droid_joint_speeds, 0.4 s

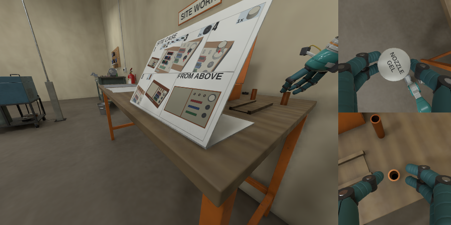R joints 81 146 -103 101 153 -26 49, 279 -714 66, 52 -18 -84, -35 -94 -1, 35, tips 0 -27 146, 12 26 147, -12 25 147. L joints 111 73 -38 114 -83 104 -45, 496 173 243, 33 -16 -93, -41 -91 1, 44, tips 0 31 145, 12 -30 146, -12 -31 146. Torso joints 355. Base. Head -34 18. Camera 168 -53 119, 78 -54 -31, -56 -83 0

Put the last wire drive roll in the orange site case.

[-0.21, -0.14, 0.26, -0.23, 0.07, 0.05, 0.17, 0.69, 0.000, -0.005, 0.000, 0.000, 0.006, 0.000, 0.000, 0.005, 0.000, 0.00, 0.00, 0.00, 0.00, 0.00, 0.00, 0.00, 0.77, 0.000, 0.000, 0.000, 0.000, 0.000, 0.000, 0.000, 0.000, 0.000, 0.000, 0.000, 0.000, 0.000, 0.00, 0.00]
